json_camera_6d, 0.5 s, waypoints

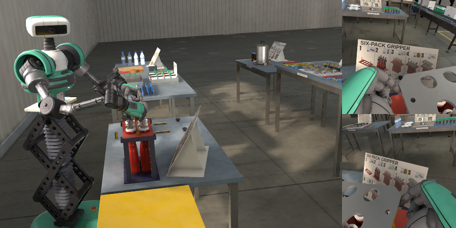R -164 11 1651, -6 51 86, 99 -9 12, 32, tips 14 15 124, 15 80 125, 7 43 74, -10 40 67, -21 39 60. L -202 -61 1915, 13 88 -46, -99 9 -12, 32, tips 14 -14 124, 15 -79 125, 6 -43 74, -10 -40 66, -21 -39 60. Base. Camera 799, -5 -96 -28
{"right": {"position": [-0.164, 0.011, 1.651], "rotation": [-0.142, -0.856, 0.496, 0.988, -0.093, 0.122], "gripper": 0.032, "thumb": [0.014, 0.015, 0.124], "index": [0.015, 0.080, 0.125], "middle": [0.007, 0.043, 0.074], "ring": [-0.010, 0.040, 0.067], "little": [-0.021, 0.039, 0.060]}, "left": {"position": [-0.202, -0.061, 1.915], "rotation": [0.062, -0.473, -0.879, -0.989, 0.090, -0.118], "gripper": 0.032, "thumb": [0.014, -0.014, 0.124], "index": [0.015, -0.079, 0.125], "middle": [0.006, -0.043, 0.074], "ring": [-0.010, -0.040, 0.066], "little": [-0.021, -0.039, 0.060]}, "base": [0.000, 0.000, 0.000]}

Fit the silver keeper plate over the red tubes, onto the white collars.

{"right": {"position": [-0.164, 0.016, 1.655], "rotation": [-0.143, -0.856, 0.497, 0.988, -0.094, 0.123], "gripper": 0.031, "thumb": [0.017, 0.015, 0.125], "index": [0.015, 0.079, 0.125], "middle": [0.007, 0.043, 0.074], "ring": [-0.010, 0.041, 0.066], "little": [-0.021, 0.039, 0.060]}, "left": {"position": [-0.203, -0.055, 1.917], "rotation": [0.061, -0.474, -0.878, -0.989, 0.090, -0.118], "gripper": 0.032, "thumb": [0.016, -0.014, 0.124], "index": [0.015, -0.079, 0.125], "middle": [0.006, -0.044, 0.074], "ring": [-0.010, -0.040, 0.066], "little": [-0.021, -0.039, 0.060]}, "base": [0.000, 0.000, 0.000]}
